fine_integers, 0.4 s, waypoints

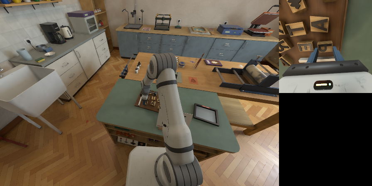R 588 136 34, 0 0 -100, -98 20 0, 49. Base. Camera 4 155 769, 69 4 -73, 6 -100 0
58782,13568,3441,-19838,24328,-22,4913,0,0,0

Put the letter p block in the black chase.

58663,13069,6546,-19834,24324,-26,4135,14,-1,1
